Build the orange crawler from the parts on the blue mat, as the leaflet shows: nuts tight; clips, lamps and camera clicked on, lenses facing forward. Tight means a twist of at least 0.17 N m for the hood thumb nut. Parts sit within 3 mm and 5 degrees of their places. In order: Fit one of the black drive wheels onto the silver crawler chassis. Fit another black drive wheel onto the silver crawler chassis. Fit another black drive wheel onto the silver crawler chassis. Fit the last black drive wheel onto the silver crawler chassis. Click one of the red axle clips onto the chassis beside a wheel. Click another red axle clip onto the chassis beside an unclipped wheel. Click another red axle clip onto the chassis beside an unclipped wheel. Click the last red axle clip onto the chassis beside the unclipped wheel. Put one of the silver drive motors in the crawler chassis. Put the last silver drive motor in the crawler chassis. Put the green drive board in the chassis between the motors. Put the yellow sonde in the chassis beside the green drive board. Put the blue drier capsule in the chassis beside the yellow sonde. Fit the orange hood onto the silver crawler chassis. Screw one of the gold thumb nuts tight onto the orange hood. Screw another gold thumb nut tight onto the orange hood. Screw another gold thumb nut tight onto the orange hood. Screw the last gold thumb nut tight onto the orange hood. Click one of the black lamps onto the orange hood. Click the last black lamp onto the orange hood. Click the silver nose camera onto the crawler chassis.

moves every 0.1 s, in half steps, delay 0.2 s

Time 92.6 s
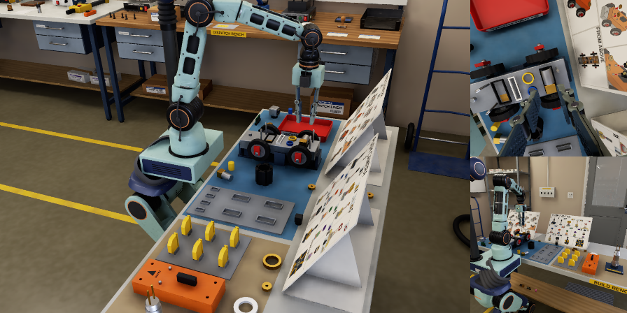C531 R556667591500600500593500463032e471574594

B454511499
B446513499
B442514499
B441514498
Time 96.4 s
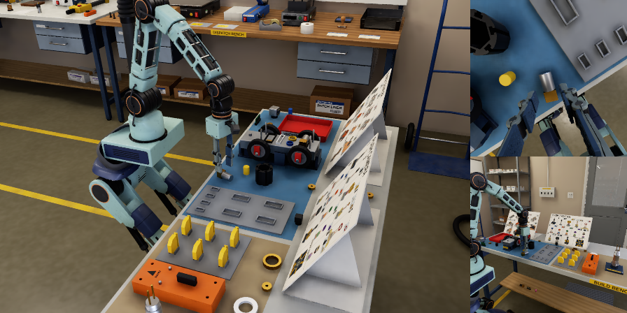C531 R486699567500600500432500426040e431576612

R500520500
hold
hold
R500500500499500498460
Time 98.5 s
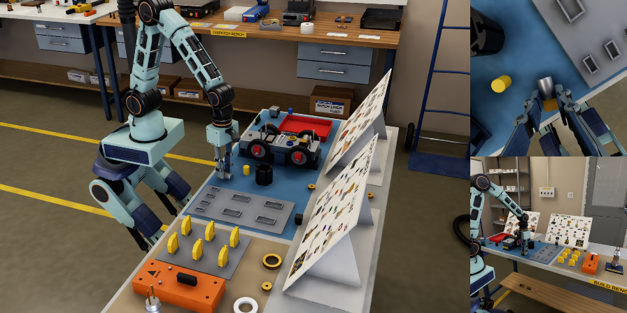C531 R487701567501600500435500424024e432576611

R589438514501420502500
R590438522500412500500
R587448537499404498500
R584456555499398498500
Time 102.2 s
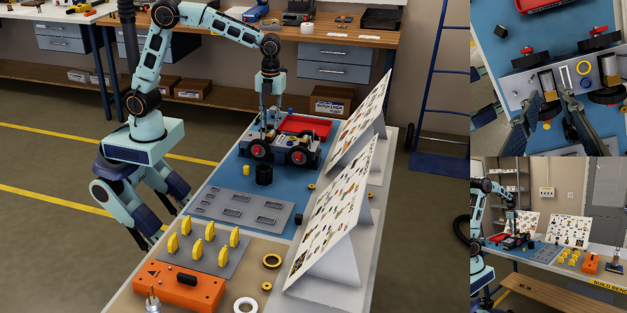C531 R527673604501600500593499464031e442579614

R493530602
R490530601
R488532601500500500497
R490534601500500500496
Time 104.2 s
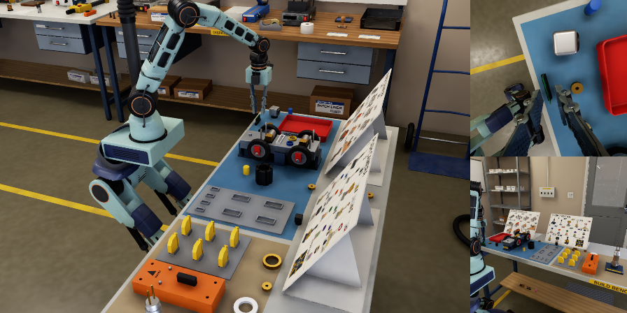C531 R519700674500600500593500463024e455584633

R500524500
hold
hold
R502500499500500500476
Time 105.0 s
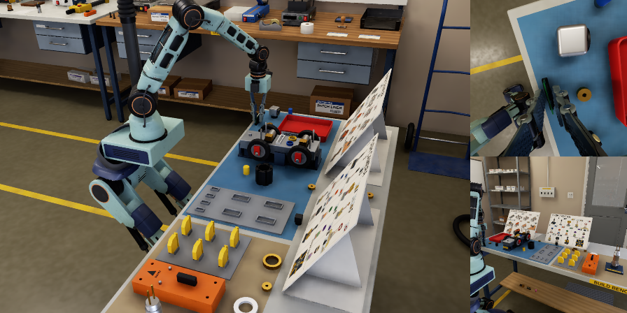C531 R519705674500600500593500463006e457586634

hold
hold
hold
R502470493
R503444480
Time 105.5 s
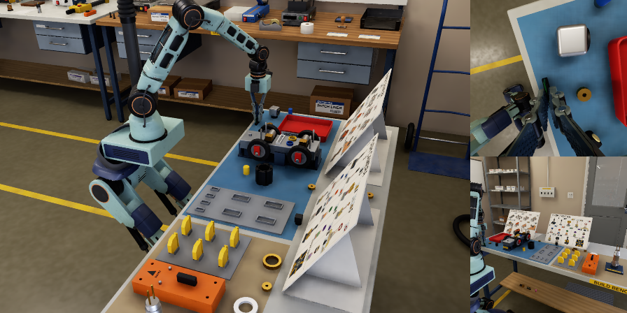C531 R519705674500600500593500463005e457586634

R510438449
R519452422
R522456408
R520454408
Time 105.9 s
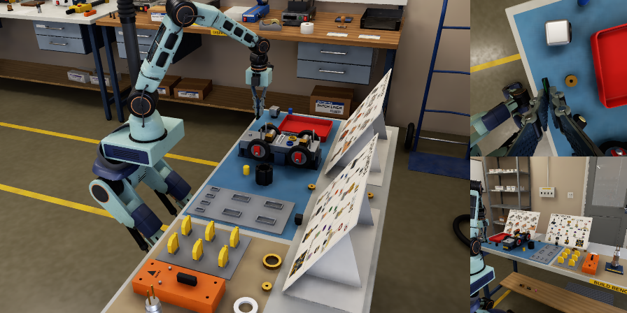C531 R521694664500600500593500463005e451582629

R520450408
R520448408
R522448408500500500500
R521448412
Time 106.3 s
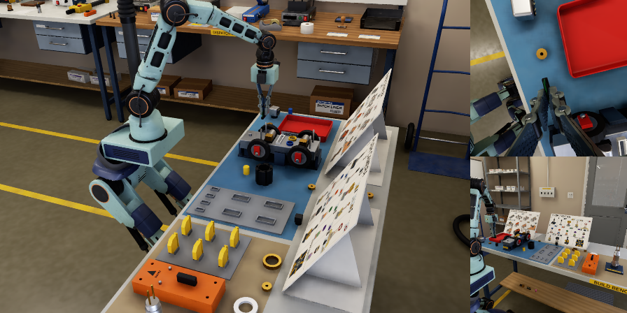C531 R526683644500600500593500463005e446580623

R521448410
R522454408
R523478405
R524504402
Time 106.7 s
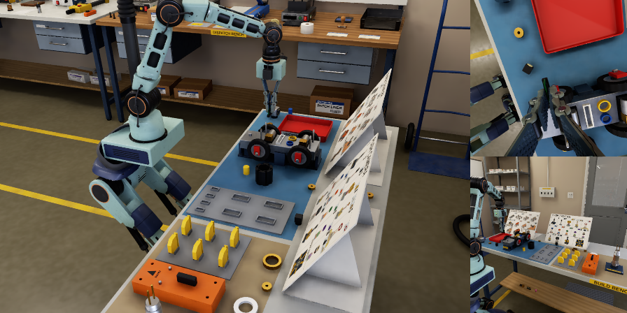C531 R531672624501600501593500463005e445580618

R523528405
R521540410
R515546434
R511540461
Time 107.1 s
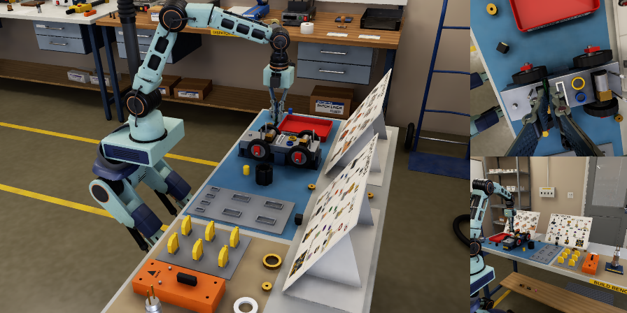C531 R536676604500600501593500464005e451583611

R503522486
R500508496
hold
R501500502
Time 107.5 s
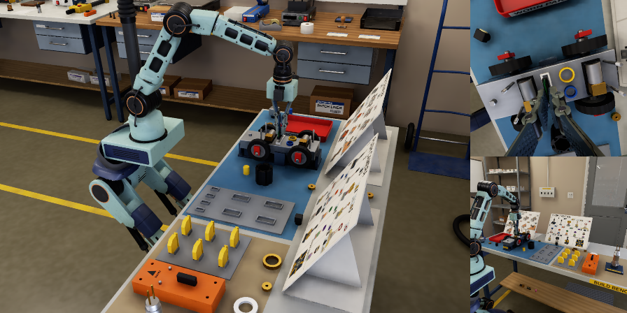C531 R537682599500600500593500464005e453585609

hold
hold
R501510502
R502522506499500498500
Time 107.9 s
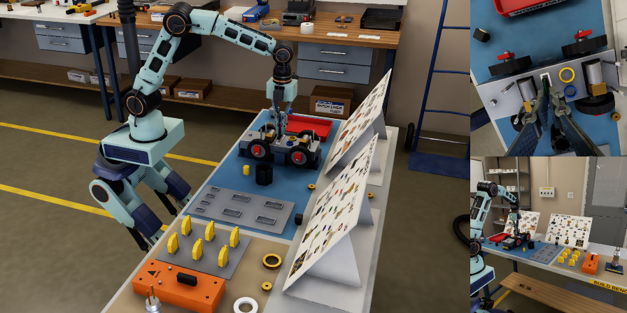C531 R537682599500600500593500463005e453585609

R501526504
R501520502
R501518502
hold
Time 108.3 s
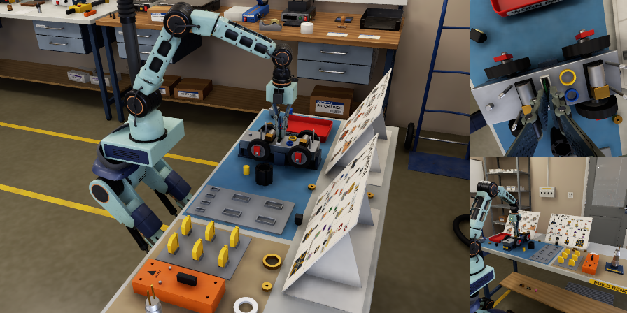C531 R537686599501600500593499463005e454586609

hold
R501506502500500500510
R501506502500500500508
hold
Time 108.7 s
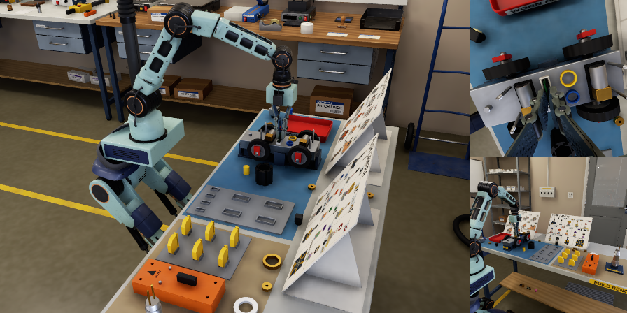C531 R537687600501600500593499464009e454586609

hold
hold
hold
R497470499
R492438497500500500506
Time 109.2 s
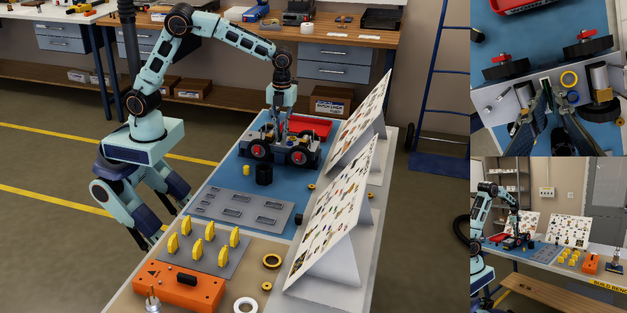C531 R537687600501600499593499464013e454586609

R472418489
R448422482501500502512
R424446472
R411478464501500502510
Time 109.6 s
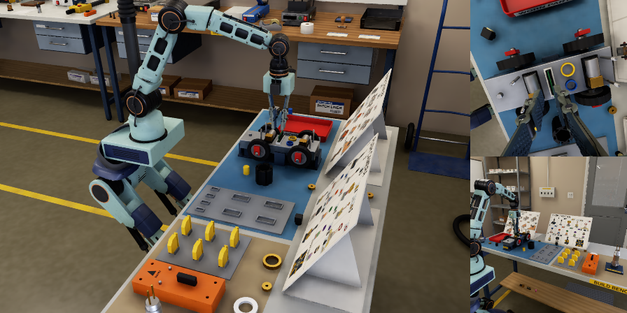C531 R531672597501600500593499464026e445581611

R406514464
R409538465501500502504
R414554467
R421562469
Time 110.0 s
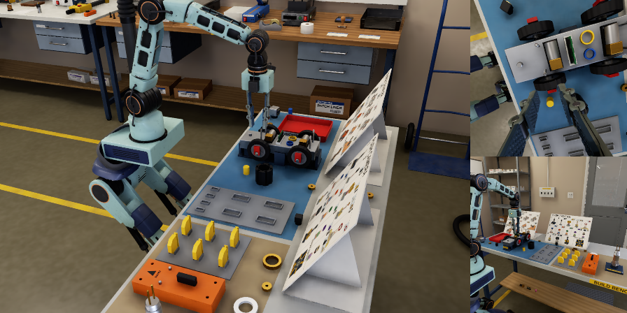C531 R512673590501600500593499464038e431575615

R431572473
R442580478
R455570483
R467550487
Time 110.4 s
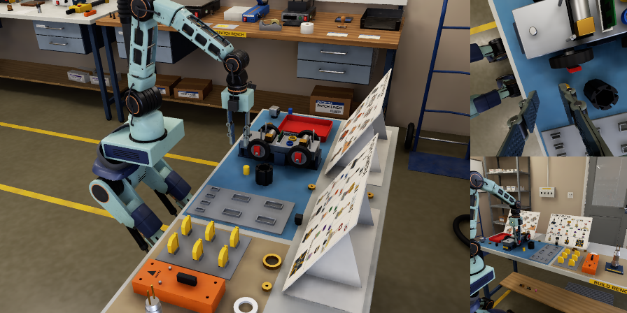C531 R498686584501600500593499463038e426574616

R483526494
hold
hold
hold
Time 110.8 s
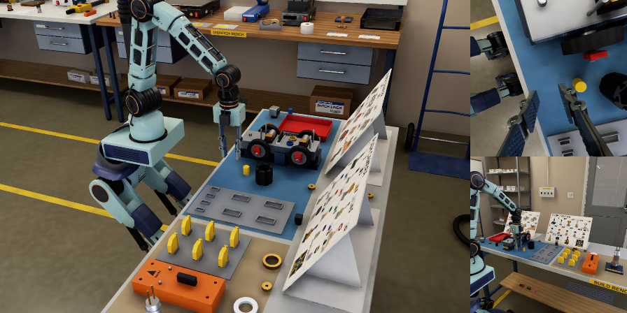C531 R492695582501600500593499463038e427574614

R517500489501478502500
R536500477501454502500
R548500468500438500500
R550500468500432500500
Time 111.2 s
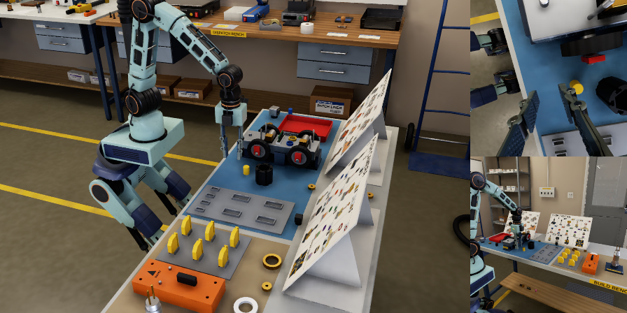C531 R496695579500600500598500480038e430576611

R543500472500442500500
R532500479499458498500
R516498492499478498500
hold
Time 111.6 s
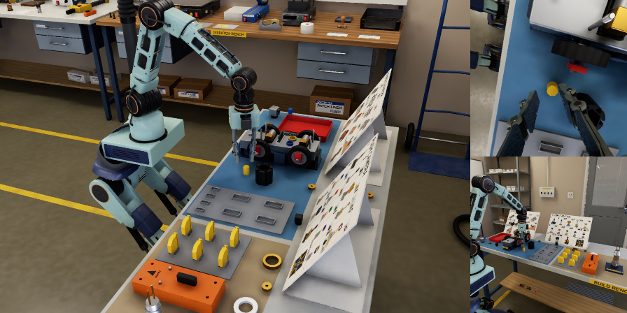C531 R504695574499600500598501519038e436578606

R500500500
hold
hold
hold
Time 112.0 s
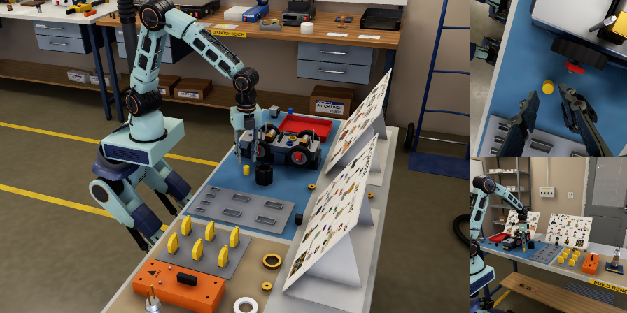C531 R506695573500600500597500525038e437579604

R501522502
R499544503
R498550501
R500540500
R500524500
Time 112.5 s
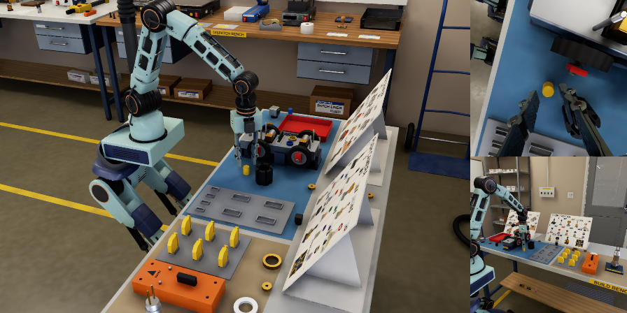C531 R505701574499600500597500525038e440581602

hold
hold
R500498500500500500462
hold
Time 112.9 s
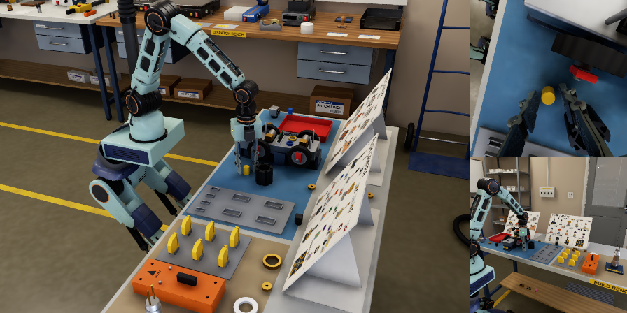C531 R505705574500600500597500525038e441581601

hold
hold
hold
hold
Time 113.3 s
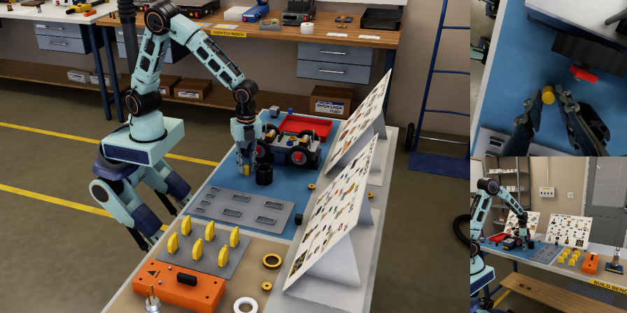C531 R505705574500600500597500525021e441581601

hold
hold
R500470500
R503440501
R511424500500504500500
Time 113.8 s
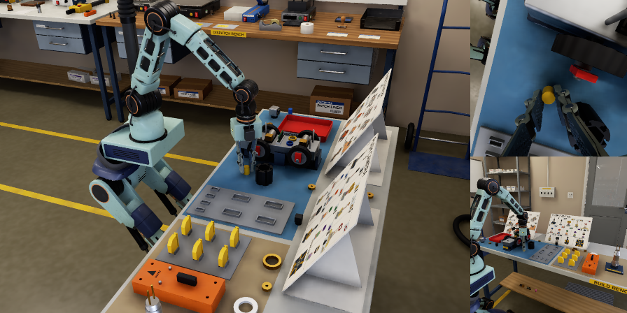C531 R505705574499600500597501525020e440581602

R526426496500508500500
R554434496500516500500
R580446496500524500500
R595464506502530499500
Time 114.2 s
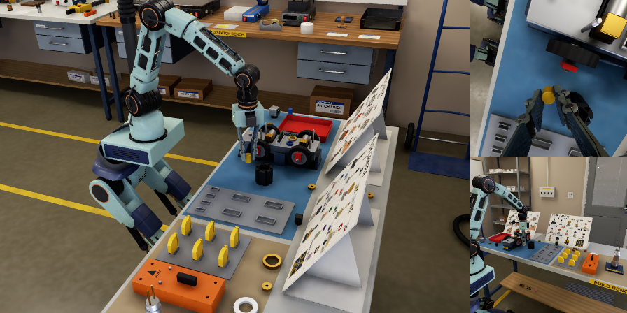C531 R508691573500600500598500522020e437579605

R597474518502534499500
R594476532499536498500
R587476547497534499500
R573478566499534498500
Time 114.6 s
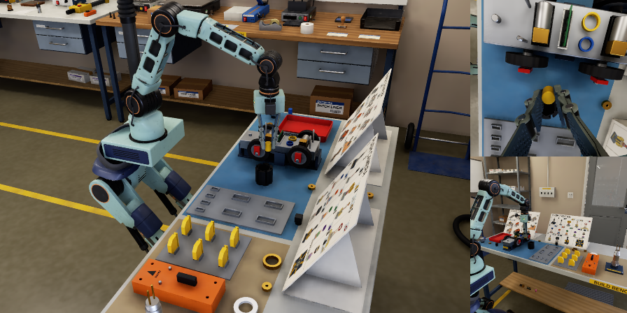C531 R530681576500600501600500497020e451586602

R559482580499534498500
R546488585499530498500
R536496580499526498500
R519518548502516499500
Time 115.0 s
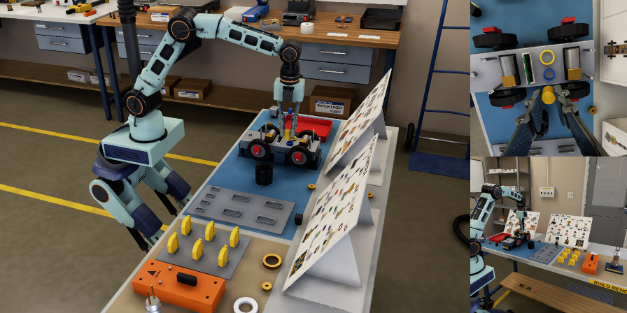C531 R544676591500600499596500472020e459589608

R507538517
R500532500
hold
hold
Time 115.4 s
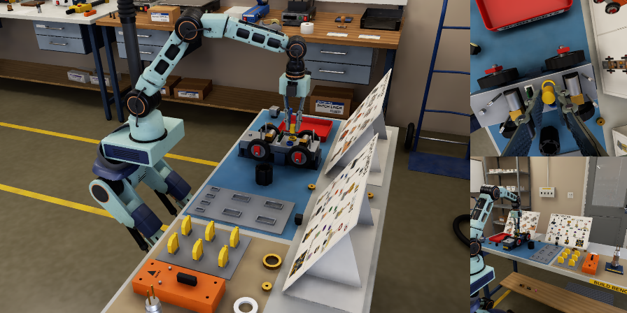C531 R548681600500600500593500463020e462591609

hold
R502512499
R502522499498500501500
R502526499
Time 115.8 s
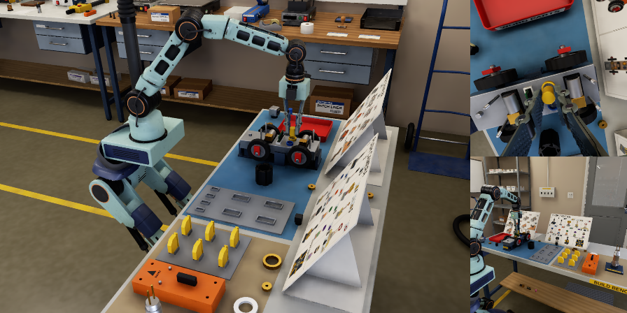C531 R548681600501600500593499463020e462591609

R500522500
R499514498
hold
hold
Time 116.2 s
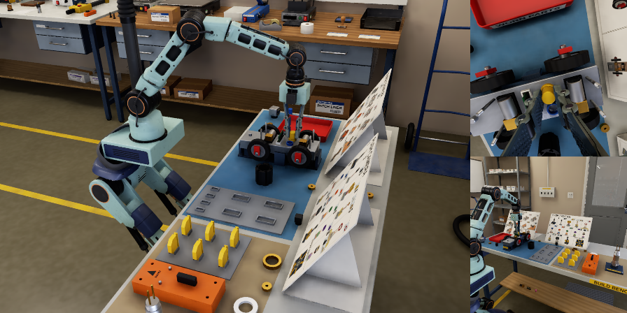C531 R548686600500600499593499463020e463592609

R500502500500500500510
R500502500500500500509
hold
hold
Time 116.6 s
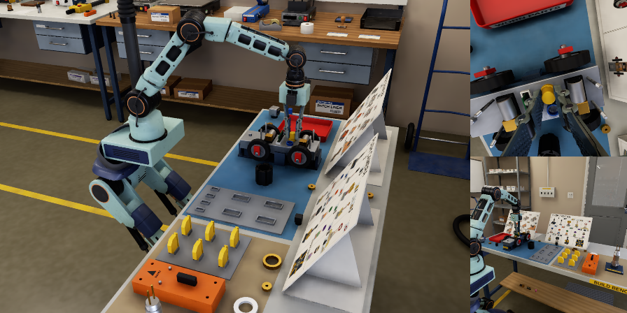C531 R548686599500600500593499463025e463592609

hold
hold
R500470500
R501440504
R501438523500502500500
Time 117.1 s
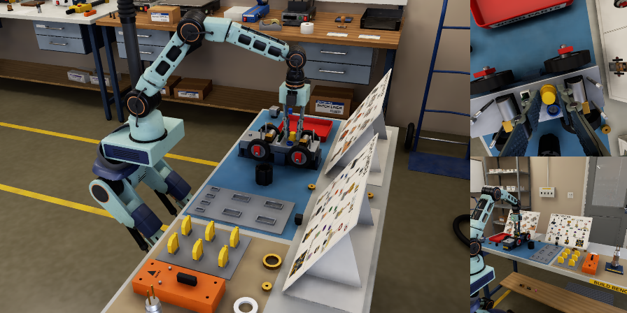C531 R548686600500600499593500463030e463591609

R504458548500506500500
R508490576500510500500
R512512596500512500503
R512524607501514502500
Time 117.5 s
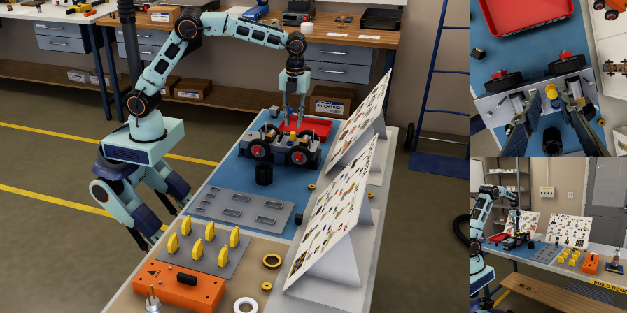C531 R548675605501600499592499461030e461590612

R510526608501514502500
R511526603500514500500
R511526603500514500500
R511526605500514500500
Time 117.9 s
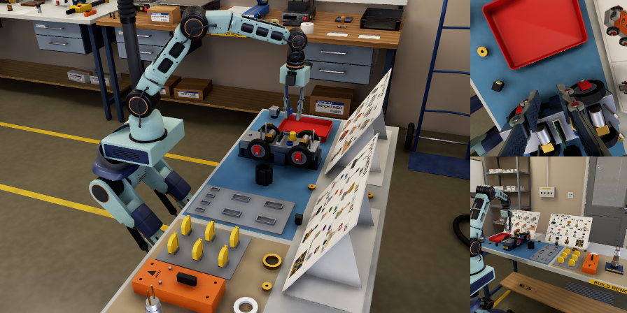C531 R551679627500600499588500452033e464591620

R512526607502512499500
R511524603502512499500
R511524603502514499500
R511526605500514500500
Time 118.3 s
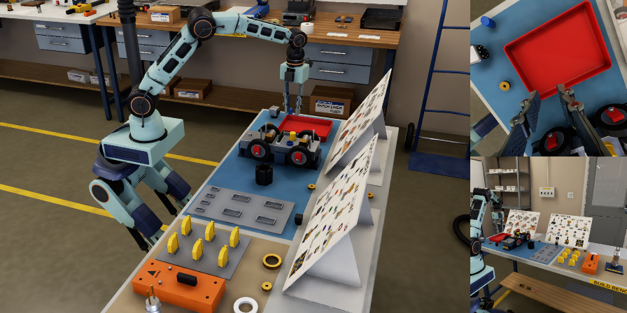C531 R553685650500600499583500444033e469595629

R512526607500514500500
R512526603502514499500
R511524599502514499500
R509520582501510497500
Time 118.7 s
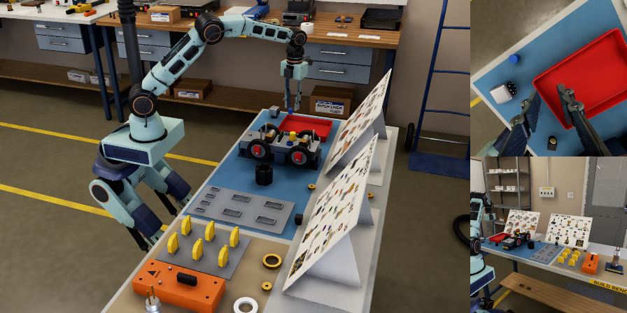C531 R555690672499600499576500435033e475602640

R505516562501508497500
R502508532
hold
hold
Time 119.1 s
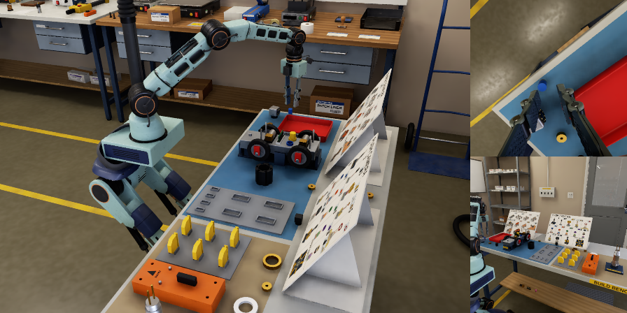C531 R556695692500600499570499429033e479610651

hold
R497522503501500502500
R493542505
R495550504
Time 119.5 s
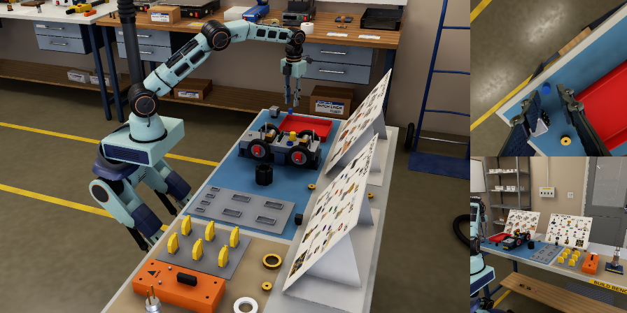C531 R556695692501600500570500429033e479610651

R499540503
R500524500
hold
hold
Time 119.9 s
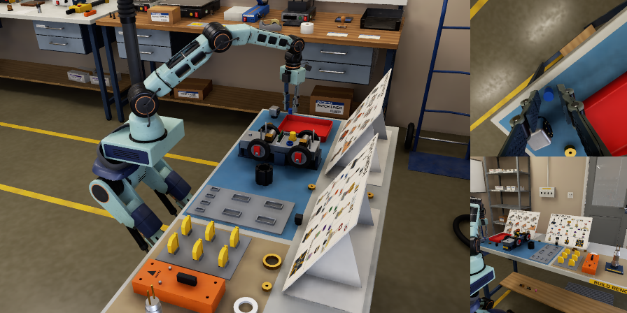C531 R555705692499600500570500429033e481613652

hold
R500500500500500500467
hold
hold
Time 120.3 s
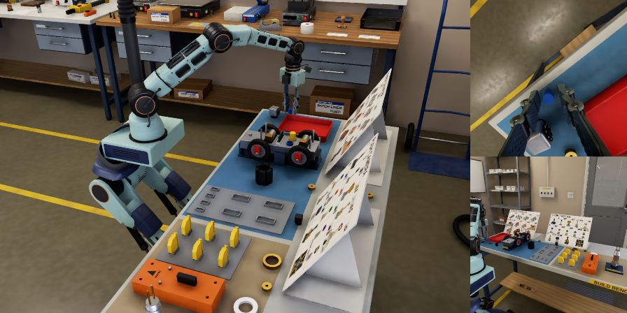C531 R555705692500600500570500429032e481613651

hold
hold
hold
hold
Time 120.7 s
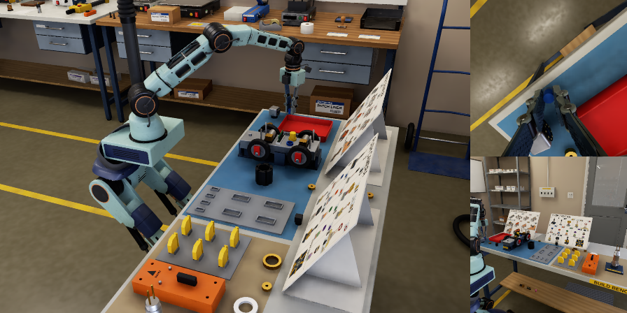C531 R555705692500600500570500429017e481613651

hold
R498470494500498500500
R497440482500496500500
R493432449500494500500
R491448417500490500500
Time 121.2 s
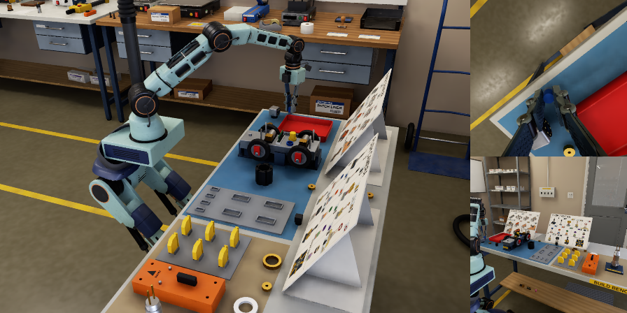C531 R555699691500600500571500430016e479610650

R488458399500488500500
R488466397501488502500
R489472395499488503500
R489474395498488501500
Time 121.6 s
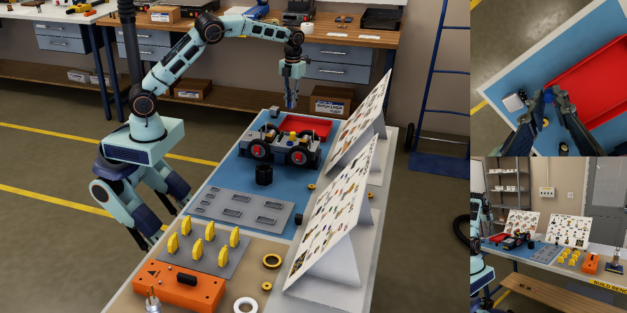C531 R553690674501600501576500435016e474601642

R488472393498488501500
R487472396498488501500
R489474395498488501500
R487474396500488500500
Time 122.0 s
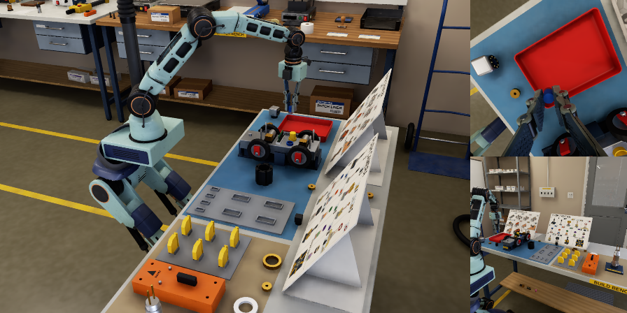C531 R551684650500600500582500442016e469594630

R488472393500486500500
R488472393498486501500
R489474395498488501500
R489474395498488501500
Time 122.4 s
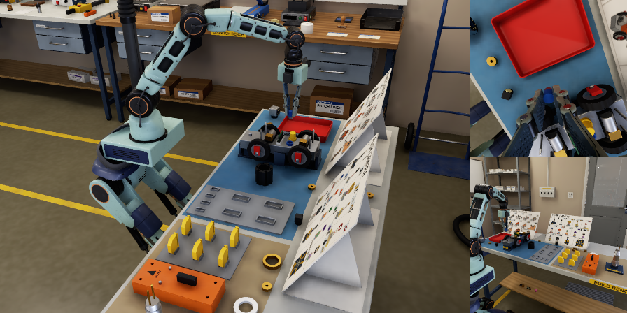C531 R548677625500600500588500452016e462589619

R487478391500488500500
R489486395500488500500
R489504407500490500500
R492522426498492501500
